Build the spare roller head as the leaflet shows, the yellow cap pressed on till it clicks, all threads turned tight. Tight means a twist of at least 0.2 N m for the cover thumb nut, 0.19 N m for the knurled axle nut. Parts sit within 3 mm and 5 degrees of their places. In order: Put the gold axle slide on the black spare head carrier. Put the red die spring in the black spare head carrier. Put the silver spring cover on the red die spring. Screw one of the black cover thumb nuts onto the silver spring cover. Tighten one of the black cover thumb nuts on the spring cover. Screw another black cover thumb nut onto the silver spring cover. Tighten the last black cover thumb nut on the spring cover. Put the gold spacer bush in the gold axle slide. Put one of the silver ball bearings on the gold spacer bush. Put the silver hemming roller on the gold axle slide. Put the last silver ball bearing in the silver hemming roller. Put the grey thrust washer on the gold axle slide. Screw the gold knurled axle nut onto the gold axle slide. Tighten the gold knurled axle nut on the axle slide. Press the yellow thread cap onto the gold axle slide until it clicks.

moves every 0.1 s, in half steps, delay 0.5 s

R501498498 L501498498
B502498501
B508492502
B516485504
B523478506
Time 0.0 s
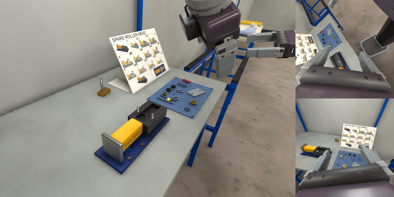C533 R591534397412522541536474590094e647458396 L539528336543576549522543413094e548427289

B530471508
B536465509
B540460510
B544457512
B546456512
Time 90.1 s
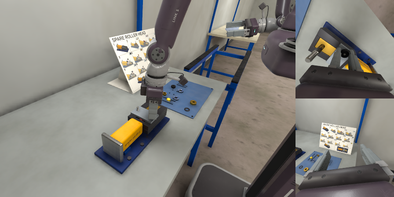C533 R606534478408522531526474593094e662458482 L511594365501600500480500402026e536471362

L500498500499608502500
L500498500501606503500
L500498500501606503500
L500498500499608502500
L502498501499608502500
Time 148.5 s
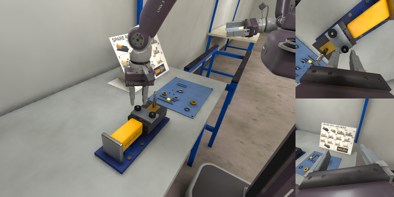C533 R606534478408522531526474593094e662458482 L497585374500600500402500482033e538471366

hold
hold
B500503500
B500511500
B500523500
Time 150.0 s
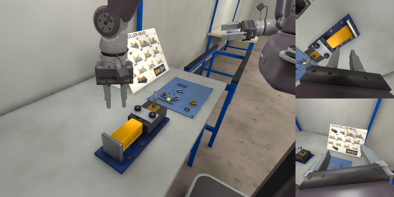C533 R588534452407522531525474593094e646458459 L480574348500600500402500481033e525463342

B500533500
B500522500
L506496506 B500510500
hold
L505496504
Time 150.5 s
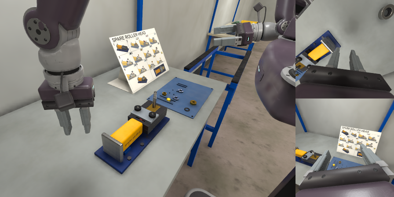C533 R570534425408522531525474593094e628458432 L462575321500600500402500481033e507463315

hold
hold
hold
hold
hold
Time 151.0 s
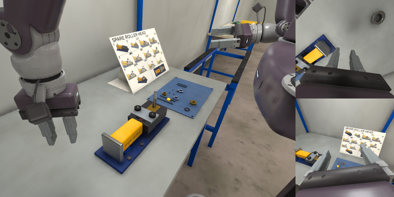C533 R566534419408522531525474593094e622458424 L458574315500600500402500481033e501463307

hold
L504492501500498500500
L506488506500496500500
L514486520500490500500
L525488537500482500500
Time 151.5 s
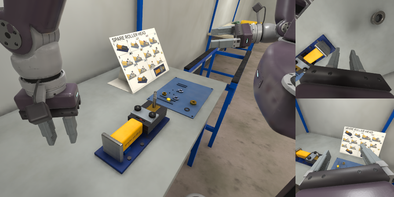C533 R566534419407522531525474593094e622458424 L458574315500600500402500481033e501463307

L542494566500466500500
L558500593500452500500
L562506603502444501500
L564512604503438499500
L565516602503432499500
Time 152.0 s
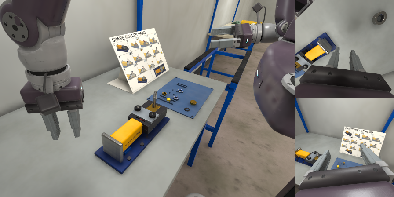C533 R566534419407522531525474593094e622458424 L460572318500600500403500475033e503461308

L565518602503428499500
L565520602503426499500
L562522603503424499500
L562522603503422499500
L563524602503420497500
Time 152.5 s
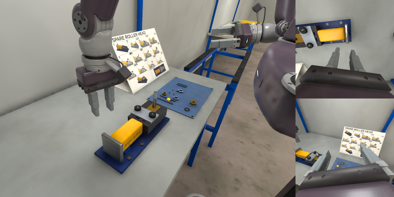C533 R566534419407522531525474593094e622458424 L476574345500600499428499431033e510460323

L562524599504422489500
L562524599507422479500
L561526596516424468500
L557528595523428459500
L556528597531430460500
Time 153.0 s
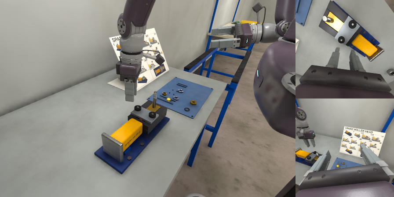C533 R566534419408522531525474593094e622458424 L493580373500600499493499400033e520465342

L558528598539432463500
L559530600543432469500
L561532603543434475500
L557536601538440484500
L552540591531448490500
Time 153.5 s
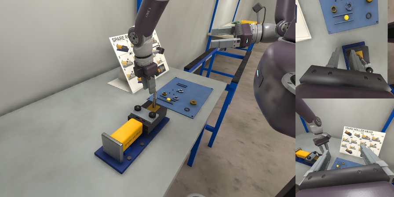C533 R566534419408522531525474593094e622458424 L510588401522596516561499421033e523478354

L538534560521464495500
L519522530513478498500
L506512513
L501508503504496501500
L498504499
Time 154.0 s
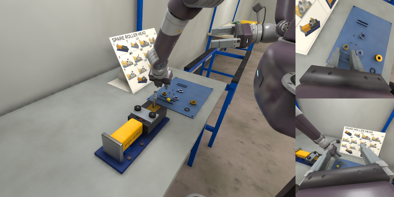C533 R566534419408522531525474593094e622458424 L527598429519577560595500470033e532495357

L499504497
hold
L501498498
hold
hold
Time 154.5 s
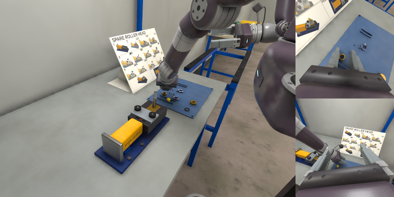C533 R566534419407522531525474593094e622458424 L531604435511572568599500484033e540506357

hold
hold
L499498496
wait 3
L495508496
L493520495
L495522496
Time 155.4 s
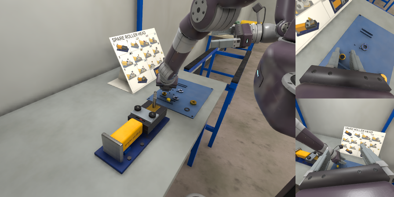C533 R566534419407522531525474593094e622458424 L531604435511572568599500484033e540507357

L499522497
L499514497
L501508496
hold
hold
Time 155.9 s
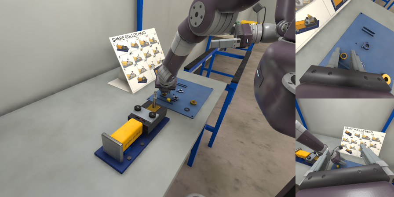C533 R566534419407522531525474593094e622458424 L530608435511572568599500484033e540509357

hold
L499498497500500500479
hold
hold
hold
hold
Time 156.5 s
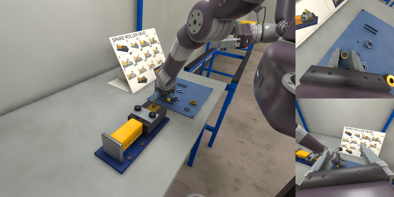C533 R566534419407522531525474593094e622458424 L530611435511572568599500484033e539513357

hold
L501492496
L501480496
L497466490500498500500
L493454478
L488442455501496498500
L478430430501492498500
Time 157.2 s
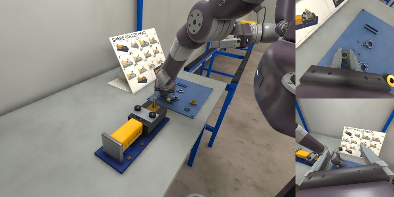C533 R566534419407522531525474593094e622458424 L530610435511572568599500484021e539513357

L473426411498492499500
L472430402498492499500
L470438400498490499500
L468442399498490499500
L467446397500490500500
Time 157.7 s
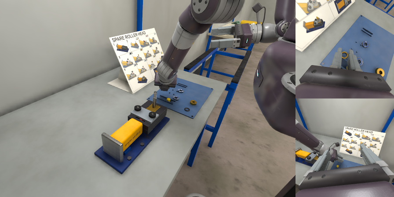C533 R566534419407522531525474593094e622458424 L527596426508572569599500489021e539497351

L466450394500490500500
L471464411
L483482443499498497500
L491496473498498499500
L497502490
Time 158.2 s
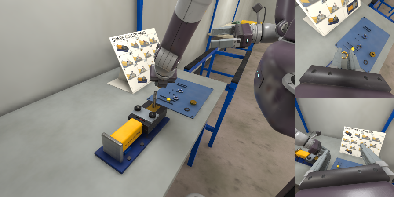C533 R566534419407522531525474593094e622458424 L519580401502572570600500497021e537480336

L501504498
L501504498
hold
Le482494515
Le484494514
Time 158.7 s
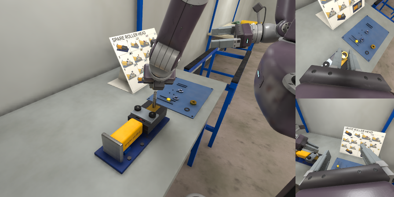C533 R566534419407522531525474593094e622458424 L513574385499572569600500502021e535470324

hold
hold
L501500498
hold
hold
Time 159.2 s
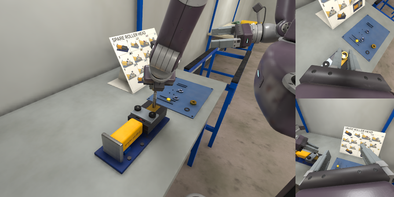C533 R566534419407522531525474593094e622458424 L513575385499572569600500502021e534470325

hold
hold
L501500496
L504502495
L504506495
L501508496
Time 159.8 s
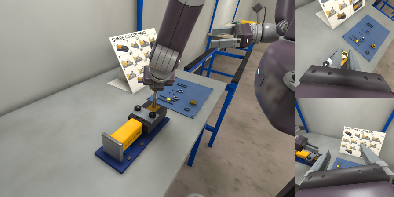C533 R566534419407522531525474593094e622458424 L513575385499572569600500502021e533470326

L501510496
L501510498
L501510498
L501508498
L501508498
L501510496
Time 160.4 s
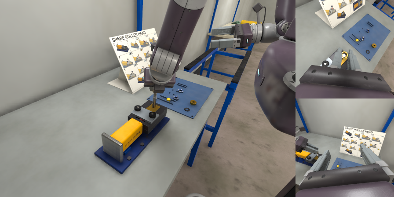C533 R566534419407522531525474593094e622458424 L514577384499572569600500502021e533471326

L501510496
Re501500498 L501510498e491506507
L501510498
L501508498
L501508498
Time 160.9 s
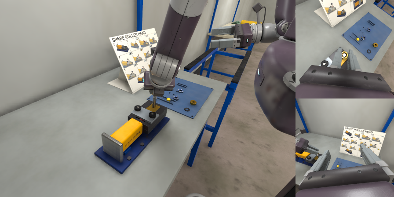C533 R566534419407522531525474593094e622458424 L514580384499572569600500502021e532474327

L501510498
L501510498
L501510498
L501508498
L501510496
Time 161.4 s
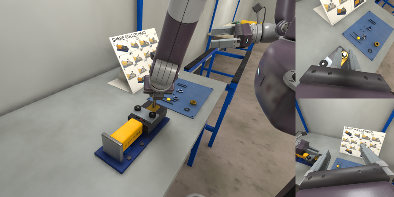C533 R566534419407522531525474593094e622458424 L514583384499572569600500502021e531476328

L501510496
L499508497
L501508498
L501510498
L501510498
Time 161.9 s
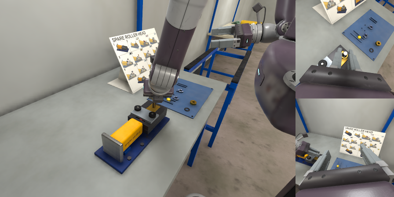C533 R566534419407522531525474593094e622458424 L514586384499572569600500502021e530479328

L501508498
L501508498
L501510498
L501510498
L501508498
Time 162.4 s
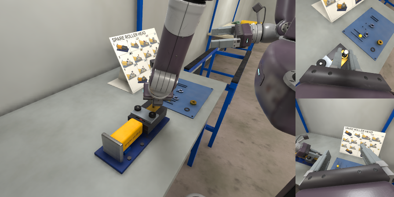C533 R566534419407522531525474593094e622458424 L514589384499572569600500502021e529482329

L501508498
L501510498
L501510498
L501506496
hold
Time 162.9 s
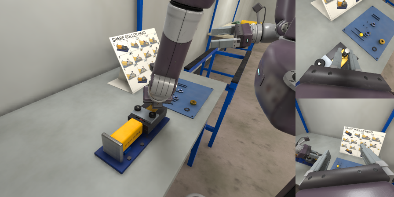C533 R566534419407522531525474593094e622458424 L514593384499572569600500502021e529485330

hold
L501498498500500500500
hold
hold
hold
L501498498500500500522
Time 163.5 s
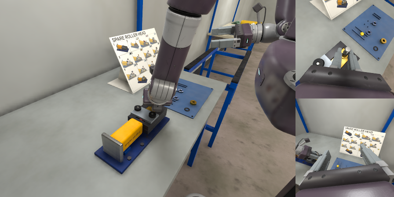C533 R566534419407522531525474593094e622458424 L514595384499572570600500502021e528487330

hold
hold
hold
L501498498
L501486498
L501468496
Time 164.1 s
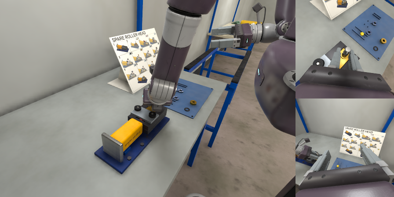C533 R566534419407522531525474593094e622458424 L514595384499572569600500502043e528487330

L501444496
L503424499
L506430506500502500500
L511448517501506498500
Re501500498 L523466536501510498500e504470525
L536482553500512500500
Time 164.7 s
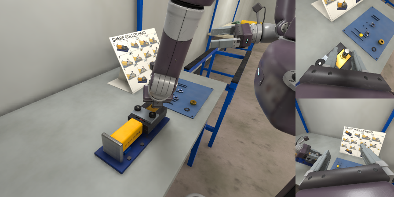C533 R566534419407522531525474593094e622458424 L514590384499572569600500502043e529484329

L549502571500514500500
L558516587501520498500
L561526590501524498500
L562534588500524500500
L560540586502524501500
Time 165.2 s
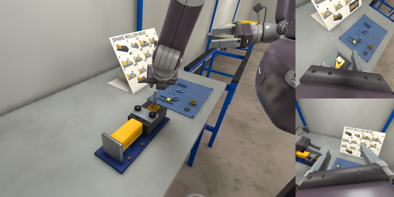C533 R566534419407522531525474593094e622458424 L519575392503572569600500496043e534469332

L559544583502524501500
L559548583503524499500
L555550582503522499500
L554552579502520501500
L554552575502518501500
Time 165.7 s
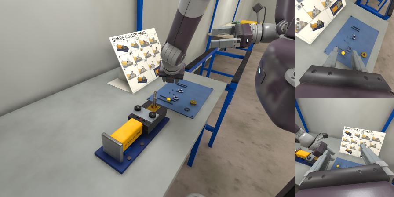C533 R566534419408522531525474593094e622458424 L535584417518573567597500475043e539481349

L541544557502512501500
L526532535502506501500
L512518515502504501500
L501508503
L498504499
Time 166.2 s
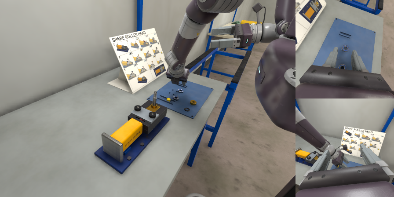C533 R566534419408522531525474593094e622458424 L549597438531572562590499456043e543497362

L498502499
L501500498
hold
hold
L501512498
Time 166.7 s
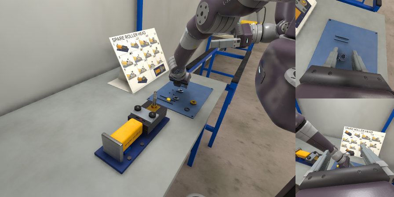C533 R566534419407522531525474593094e622458424 L554604445534572560587500451043e546510366

L501524498
L501526498
L501518498
L501512496
L501504498
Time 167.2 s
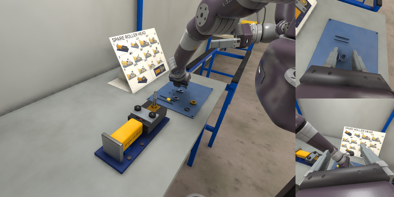C533 R566534419407522531525474593094e622458424 L554605446534572561588500452043e546510366

L501500498
hold
hold
L499498496500500500478
hold
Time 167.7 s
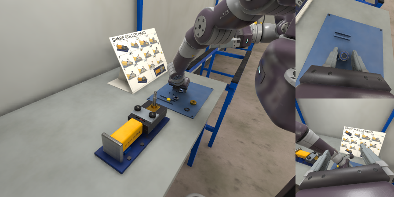C533 R566534419407522531525474593094e622458424 L555611446534572561587500452043e546517366

L501498498
hold
hold
hold
L501496496
L499488496
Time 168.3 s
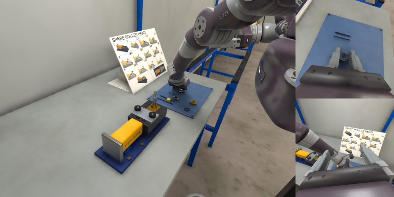C533 R566534419407522531525474593094e622458424 L554611446534572561587500452031e546518366

L498478493500498500500
L487466478500496500500
L473458458500492500500
L458450434501486498500
L446442414500482500500
L440440406500478500500
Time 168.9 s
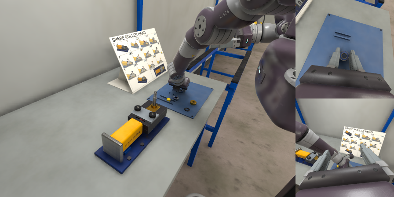C533 R566534419407522531525474593094e622458424 L555610446534572561588500452031e546517366

L441444404498476499500
L439448404498474499500
L437450403498474499500
L435450402498474499500
L435450402500474500500
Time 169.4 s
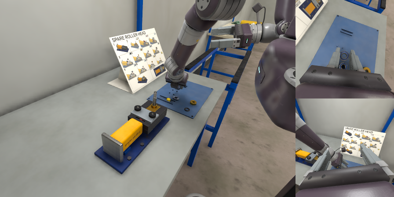C533 R566534419407522531525474593094e622458424 L545598432526572565592500462031e542499359

L436454400500476500500
L439458404498480499500
L454472428498488499500
L473488458500494500500
L487498483500496500500
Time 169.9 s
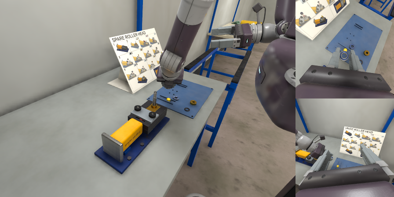C533 R566534419407522531525474593094e622458424 L528583406510572569599500486031e537479341

L496502494
L501504498
L501504498
hold
hold
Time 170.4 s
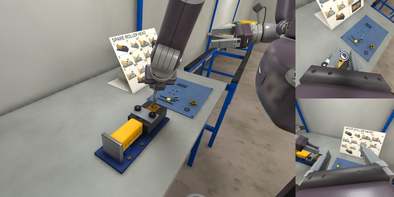C533 R566534419407522531525474593094e622458424 L514574385500572570600499501031e532469327

hold
hold
hold
hold
L501500498
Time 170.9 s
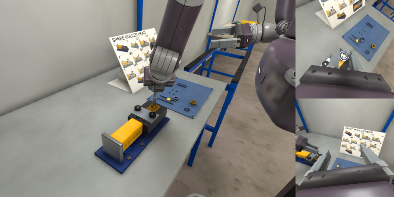C533 R566534419407522531525474593094e622458424 L513575384499572570600499502031e532469327

L503502499
L503506499
L501508498
L501510498
L501510498
L501510498
L501510496
L501508498
L501508498
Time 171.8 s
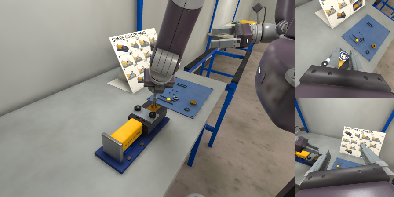C533 R566534419407522531525474593094e622458424 L514577385499572569600499502031e532471327

L501510498
L501510498
L501508498
L501508496
L501510496
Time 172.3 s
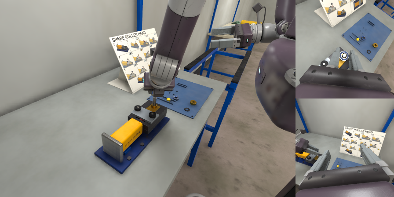C533 R566534419407522531525474593094e622458424 L514580385499572570600499502031e531474328

L501510498
L501510498
L501510498
L501508498
L501508498
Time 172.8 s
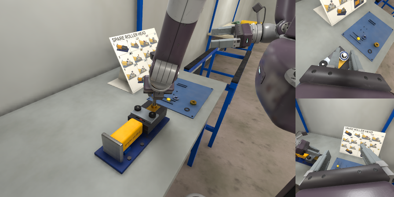C533 R566534419407522531525474593094e622458424 L514583385499572570600499502031e530476328

L501510496
L501510496
L501508498
L501508498
L501510498
